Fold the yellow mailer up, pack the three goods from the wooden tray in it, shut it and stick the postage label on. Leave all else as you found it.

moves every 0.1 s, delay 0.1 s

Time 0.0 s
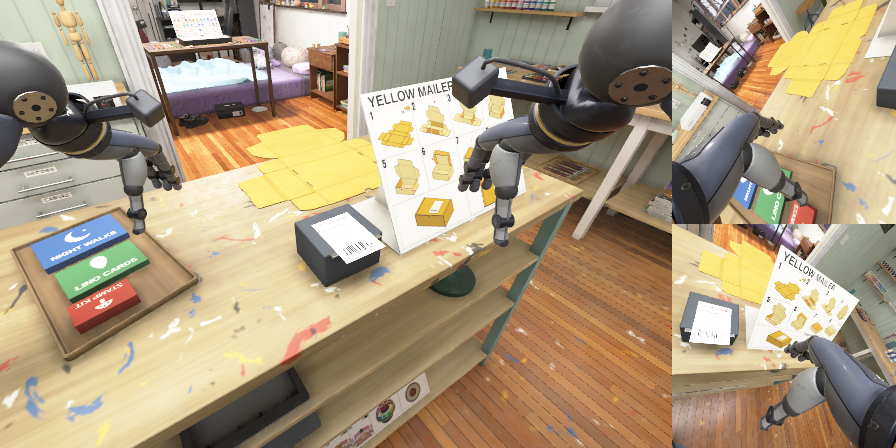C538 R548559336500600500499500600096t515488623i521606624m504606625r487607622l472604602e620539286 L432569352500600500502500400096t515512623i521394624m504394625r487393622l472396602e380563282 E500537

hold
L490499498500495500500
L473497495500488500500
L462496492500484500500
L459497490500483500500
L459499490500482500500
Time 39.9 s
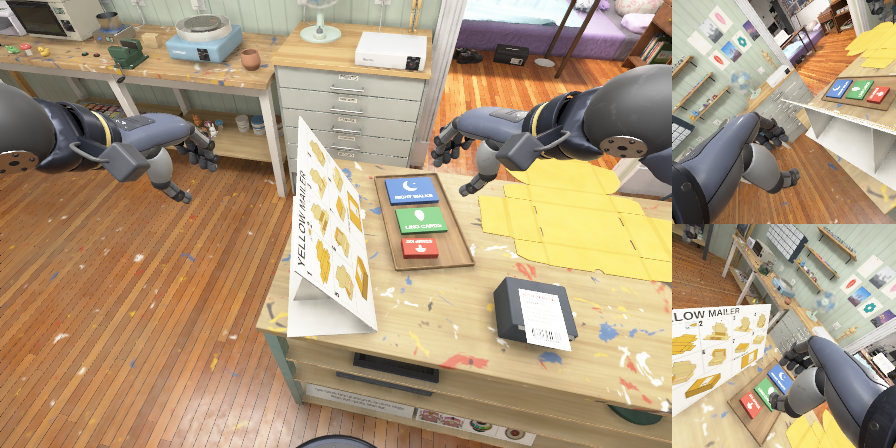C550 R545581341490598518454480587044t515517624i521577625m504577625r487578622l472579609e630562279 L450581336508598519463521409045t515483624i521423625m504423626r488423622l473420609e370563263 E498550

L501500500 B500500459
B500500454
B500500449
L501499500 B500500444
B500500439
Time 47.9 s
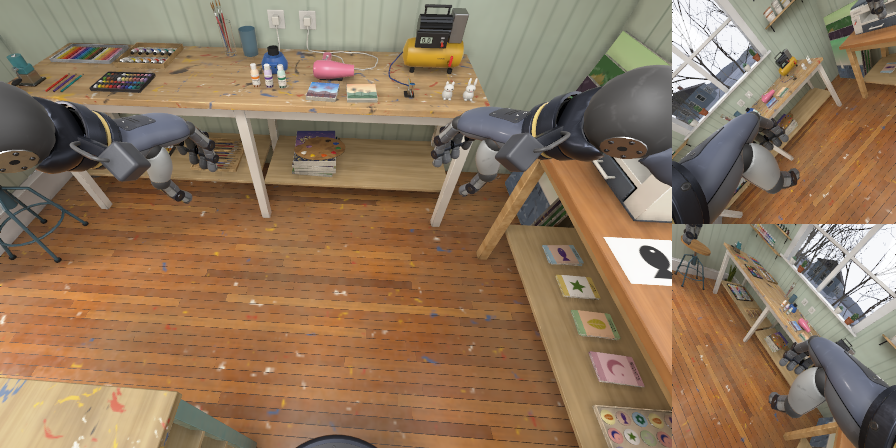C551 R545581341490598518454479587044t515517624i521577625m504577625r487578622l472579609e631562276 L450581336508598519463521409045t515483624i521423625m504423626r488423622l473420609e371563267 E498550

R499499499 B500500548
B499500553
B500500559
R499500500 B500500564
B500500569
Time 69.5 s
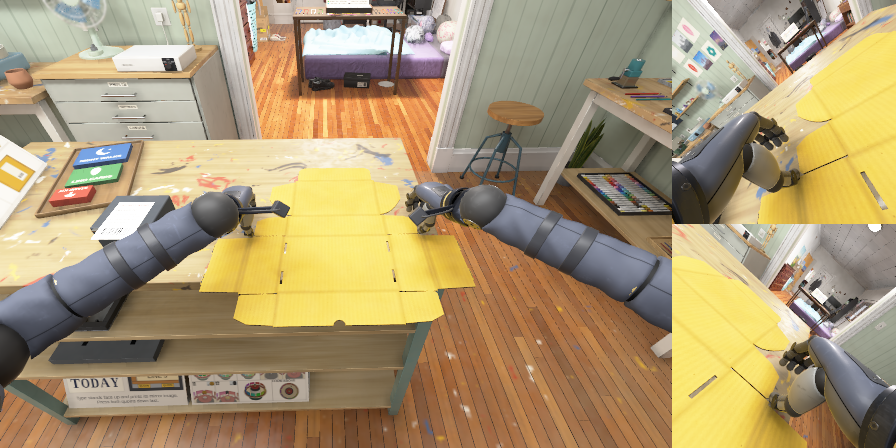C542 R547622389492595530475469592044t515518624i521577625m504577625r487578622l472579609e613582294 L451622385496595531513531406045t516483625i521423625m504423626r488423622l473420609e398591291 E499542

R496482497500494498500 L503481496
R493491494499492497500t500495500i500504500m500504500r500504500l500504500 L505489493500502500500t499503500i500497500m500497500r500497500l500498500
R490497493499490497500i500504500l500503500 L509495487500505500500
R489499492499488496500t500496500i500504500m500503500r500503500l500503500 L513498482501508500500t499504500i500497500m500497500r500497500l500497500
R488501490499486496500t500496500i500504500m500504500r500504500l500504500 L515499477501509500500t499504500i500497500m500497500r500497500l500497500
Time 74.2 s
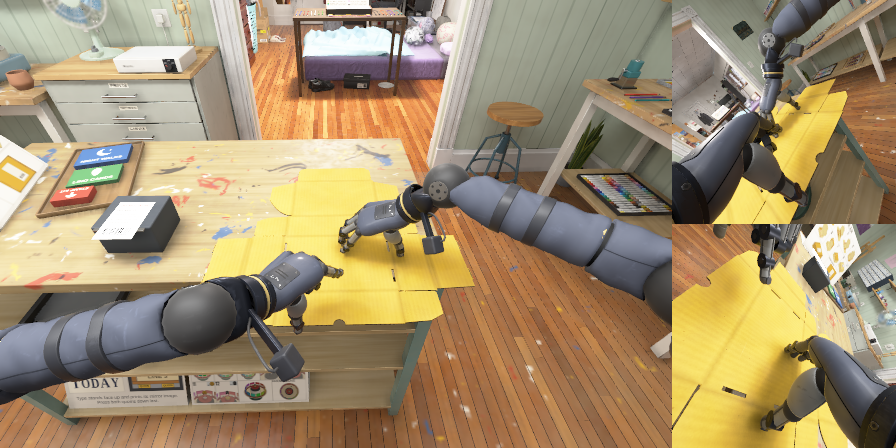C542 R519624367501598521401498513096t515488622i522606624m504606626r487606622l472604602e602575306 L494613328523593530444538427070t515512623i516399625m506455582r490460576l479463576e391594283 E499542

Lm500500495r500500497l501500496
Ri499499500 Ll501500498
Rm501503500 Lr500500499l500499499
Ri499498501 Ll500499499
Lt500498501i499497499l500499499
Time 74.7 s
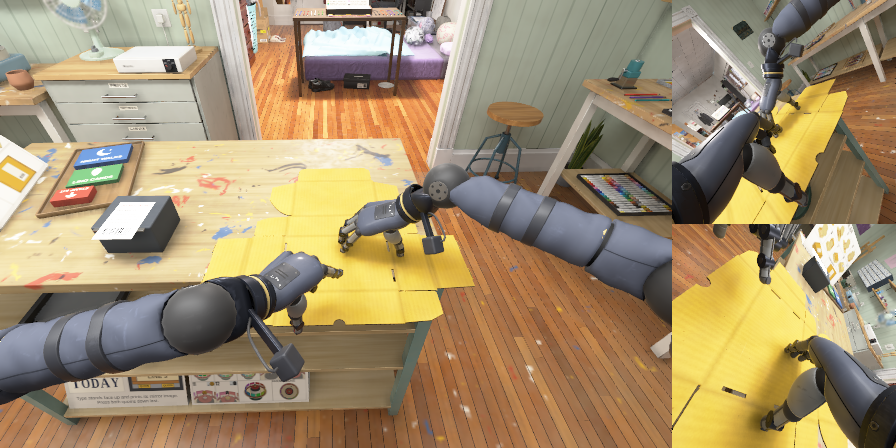C542 R519624367501598521401498513096t515487622i521606624m504606626r487606622l472604602e602575305 L494613328523593530444538427070t515512623i516399625m506456575r490460566l479462561e390594283 E499542

L500507503
Rt505504501 L500515503t500499500i499500500
L500521502t500498501i500502501
Ri501499500 L500523502t500492502i500508502m500500498r500500499l500500499
L500520504t500497501i500501500m501500500r500500499l501500500e499506495
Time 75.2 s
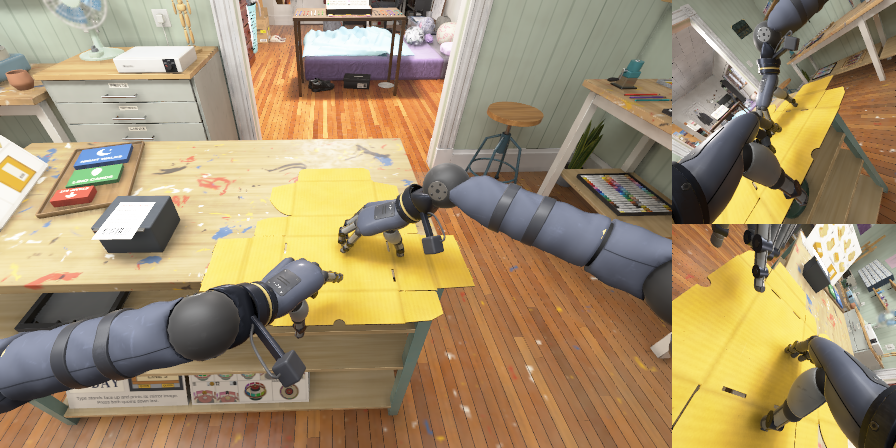C542 R519625367501598521401498512096t515487622i521606624m504606625r487606622l472604602e602575306 L494617328523593530443538427068t515511623i515398625m506456575r490460566l479461560e391596281 E499542

Re498501501 L500514505i500499500r500499500
L499509507500498500500t500499500i500501500m500500501r500500501
L499506510499496500500t500491502i500511502m500500498r500500499l500500499
Ri500498501 L499504515499494500500t500496500i500503500m499500500r500501500l499500500
Ri500496501 L499502520500492500500t500488502i500511502m500500499r500500499l500500499
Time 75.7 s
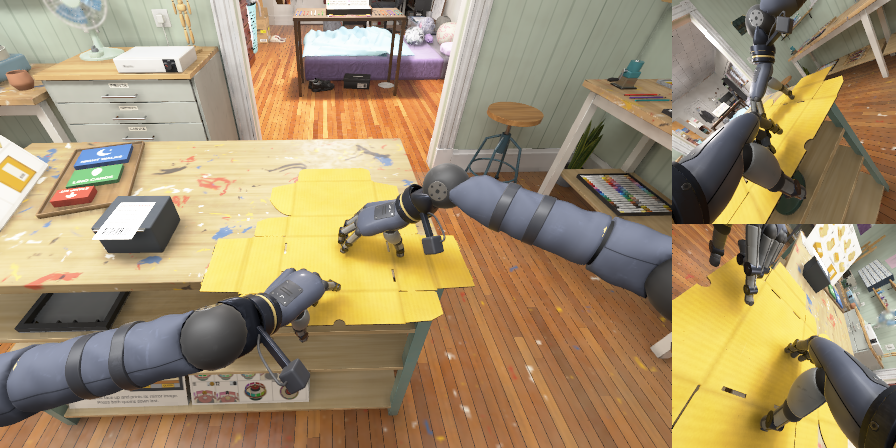C542 R519625367501598521401499512096t515487622i521606624m504606625r487606622l472604602e602574306 L494624330522593530446537425059t515504625i515405626m506456574r490460566l479461559e391599280 E499542

Ri500495502 L498499517500493500500t500506499i500497499m500500501r500500501l500500501
Ri500494502 L498492511500496500500t498490502i500507501m500500499r500499500l501500500
Ri501493502 L498488508499498501500t498474503i501517500m500500497r500500497l500500498
L499486507497498502500t499454501i503536497r500500497l501500497
Rm503502501 L500486510495497503500t498459500i502528496m500500497r500500497
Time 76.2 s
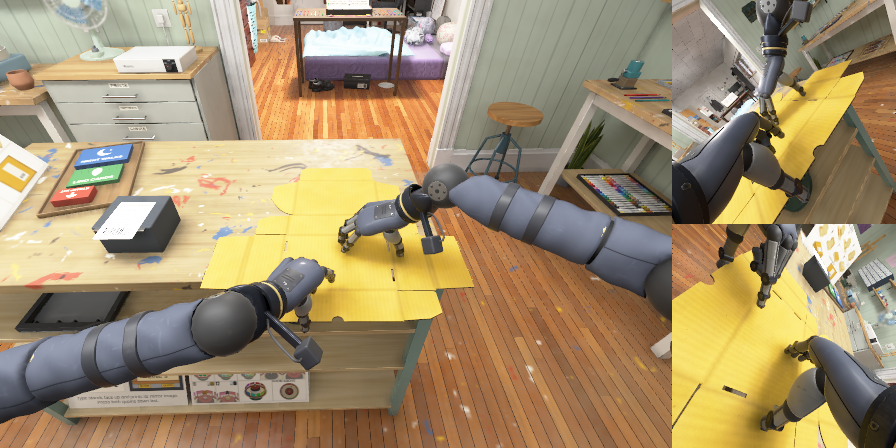C542 R519625367501598521401499513096t515487622i520605624m503607625r487606622l472604602e602574306 L493622335518593531453536419056t518507625i515415628m506456572r490460565l479461559e394599283 E499542

Ri503493502 L501487513494496504500t499458496i502523494m500500497r500500497l501499497
L502488515494494504500t498478498i500501500m500500497
Ri504492502m504498500 L501490516494493504500t499478496i501504499m500500497r500500497l500500498
Ri504491502 L500493517493492503500t499495499i499493502m500500497r500500497l500500498
Rm504497500 L501495519493490503500t500487497i500504499m500500497l500500498
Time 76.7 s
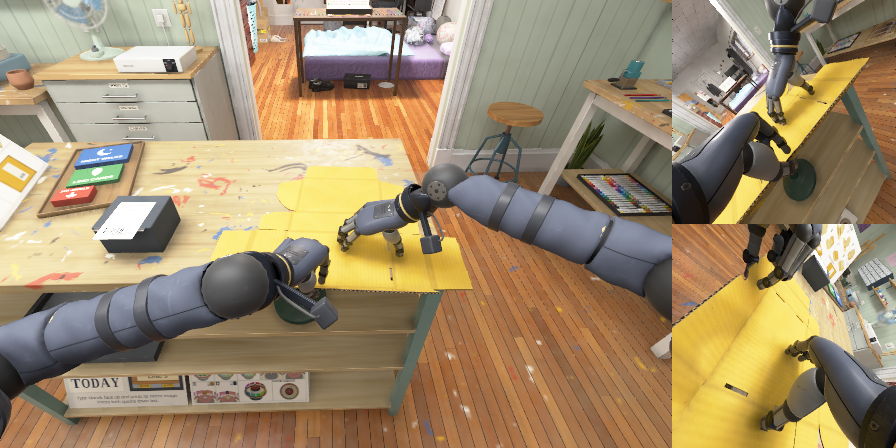C542 R519625368501598521401499513096t515487622i519604624m503610626r487606622l472604602e602574306 L493615338510597522459524412004t517470626i518445624m506456568r490460560l479460555e400595291 E499542

Ri504489503 L501497520493488503500t499498500i499495502m500500497r500499497l500499498e519491518
Ri505488503m501496500 L500499521493488503500t500488497i501505498m500500497l500499498
Rm501496501 L500501522494488502500t499497499i500496501m500500497r500499498l500499498
Ri505488503m500496501 L499503522497487501500t500487496i501505498m500499498r499499499
Ri506488503m500496501 L499506523499486501500t499497499i499495501r499499499l500499499
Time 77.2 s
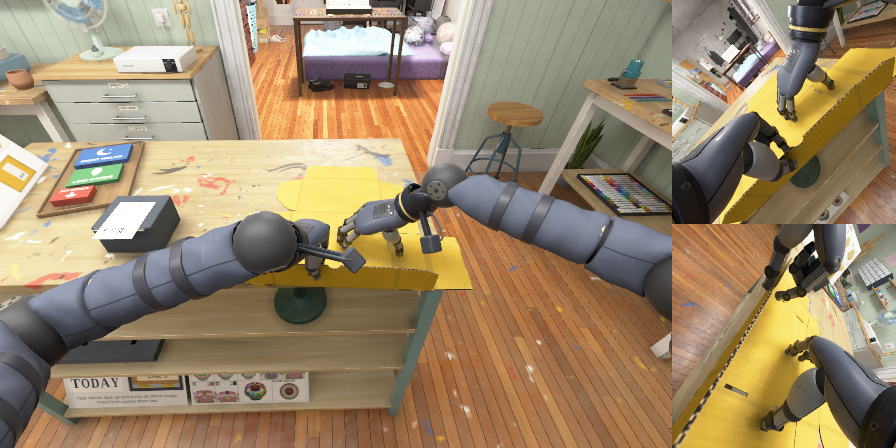C542 R519624368501598521401498513096t515487622i519603624m506608625r487606622l472604602e602574306 L493613347503599511477512403002t517468626i518446624m506456563r491459557l478459551e409591299 E499542

Rm499496501 L500510525500486501500t500488497i501505498r499498499
Ri506488503 L500512526500490500500t500488497i501505498
Rm499496501 L499515525t500486492i501507492m500500501r500499500
Ri506488503 L499512520t501486492i501505493l500500501
L498511513t501486494i500500496m500500502r500500501
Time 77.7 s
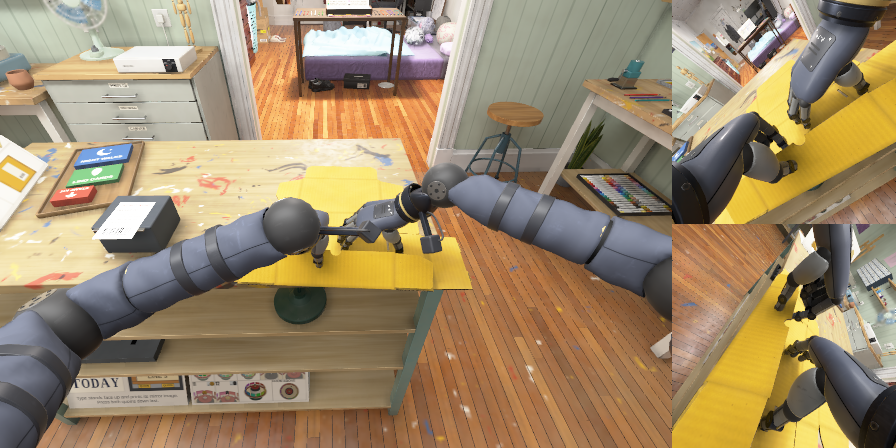C542 R519624368501598521401498513096t515487622i520603625m505607625r487606622l472604602e602574306 L493617357501600510495510401008t516473626i518446623m506455562r490457555l478458550e416593303 E499542

Rm500497500 Lt501491497i499493501r500500502l501501501
Lt500497499i498488503m500501502l501501502
Rt505504501m499499500 Lt500502501i498485504m500501503r500501502
Ri506489503 Lt500507501i499484503m500501503r500501502l501501502
Rm499501500 Lt500512501i499484502m500500503r500501503l501501502
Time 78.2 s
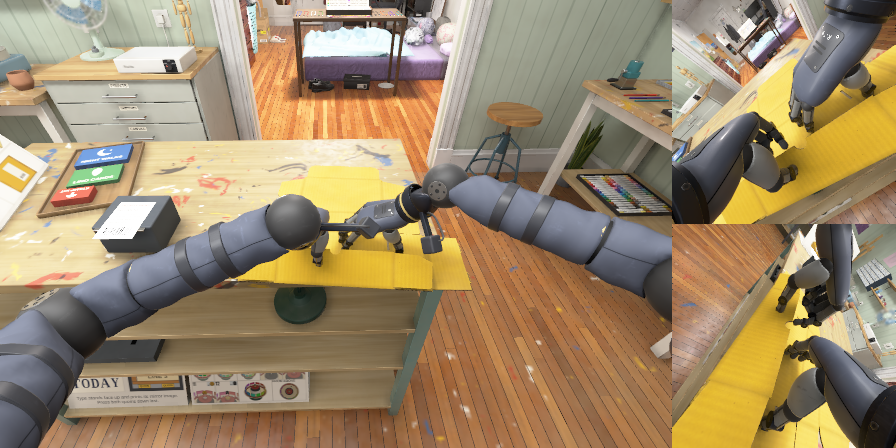C542 R519624368501598521401498513096t514488622i520602625m504604626r487606622l472604602e602574306 L492617359501599510495510401018t516478624i517434622m506456565r490458558l478459553e417592303 E499542

Rm500502500 L498508502m500500503r500501503l500501503
L499499491500501501500m500500503r500501503
Ri505489502 L500492485500502500500l500500502
Ri505490502m500501500 L500494491500502500500t500499500i500500498m500500502
Lt500497500
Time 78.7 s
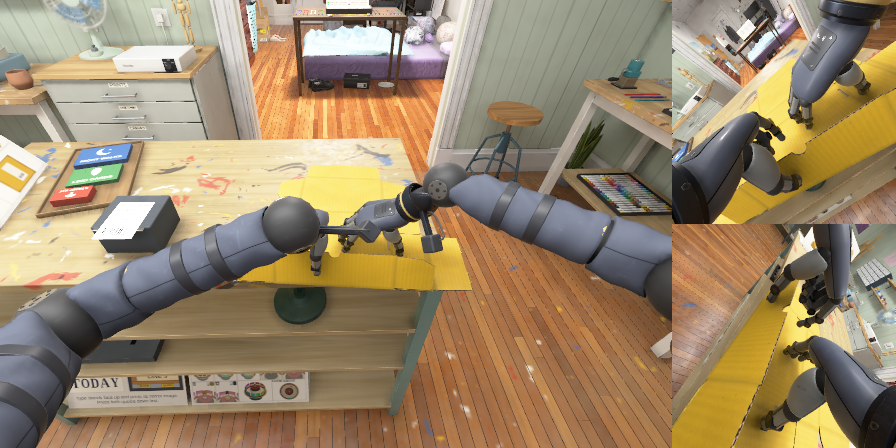C542 R519624367501598521401498513096t515488622i522602625m504605626r487606622l472604602e602574306 L492616355501599510494510401040t515492625i516418624m506456570r490459562l478460556e416592302 E499542

Lt500495500i500502499
R500502502500500500500i504489502 Lt500493500i500503499
Lt500492500i500504499m500500499
Rt501502501 Lt500491500i500504499
Rt498499500i501494501 Lt500491499i500503499r500500499l501500499
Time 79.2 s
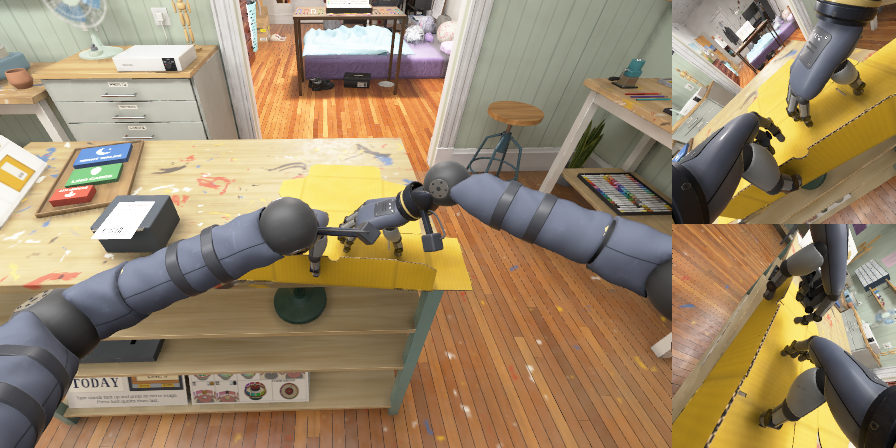C542 R519623367499598521401497514096t519490623i525596627m504606626r487606622l472604602e602574305 L492615354501600510493510401037t516491625i516422622m506456571r490459562l478460557e415592301 E499542

Rt497498500i501495501 Lt500491499i500503499m500500499
Ri500496501 Lt500491499i500503499
R503511498499500498500t498498500 L500492494500503500500t501491499i501504499
R504520495497499496500 L500478484500507500500t501491499i501504499m500500499r500499499
R504523494497499495500i499497501 L500473484499508500500t501492499i501503499l500500499
